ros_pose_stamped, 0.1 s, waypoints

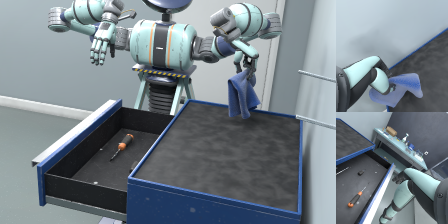R 517 -89 341, 0 0 -100, 100 0 0, 96, tips 15 -12 123, 21 106 124, 4 106 125, -13 107 122. L 506 440 342, -1 1 -100, 0 -100 -1, 1, tips 12 -37 123, 16 -60 124, 6 -45 63, -10 -43 55. Camera 1979 574 779, -89 -25 -38, -29 96 6
right_pose: {position: {x: 0.5170, y: -0.0888, z: 0.3414}, orientation: {x: 0.708, y: 0.707, z: -0.001, w: 0.001}}
right_gripper: {position: 0.0960}
right_thumb: {thumb_x: 0.0149, thumb_y: -0.0120, thumb_z: 0.1231}
right_index: {index_x: 0.0211, index_y: 0.1056, index_z: 0.1242}
right_middle: {middle_x: 0.0039, middle_y: 0.1063, middle_z: 0.1253}
right_ring: {ring_x: -0.0126, ring_y: 0.1067, ring_z: 0.1216}
left_pose: {position: {x: 0.5062, y: 0.4401, z: 0.3422}, orientation: {x: -1.000, y: 0.002, z: 0.003, w: 0.004}}
left_gripper: {position: 0.0007}
left_thumb: {thumb_x: 0.0118, thumb_y: -0.0367, thumb_z: 0.1230}
left_index: {index_x: 0.0157, index_y: -0.0599, index_z: 0.1245}
left_middle: {middle_x: 0.0065, middle_y: -0.0448, middle_z: 0.0628}
left_ring: {ring_x: -0.0099, ring_y: -0.0428, ring_z: 0.0554}

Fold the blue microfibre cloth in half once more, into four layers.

right_pose: {position: {x: 0.5167, y: -0.0890, z: 0.3414}, orientation: {x: 0.707, y: 0.707, z: 0.000, w: 0.001}}
left_pose: {position: {x: 0.5059, y: 0.4405, z: 0.3424}, orientation: {x: -1.000, y: 0.004, z: 0.001, w: 0.004}}
left_gripper: {position: 0.0001}
left_thumb: {thumb_x: 0.0165, thumb_y: -0.0496, thumb_z: 0.1181}
left_index: {index_x: 0.0176, index_y: -0.0458, index_z: 0.1195}
left_middle: {middle_x: 0.0064, middle_y: -0.0450, middle_z: 0.0629}
left_ring: {ring_x: -0.0099, ring_y: -0.0428, ring_z: 0.0553}
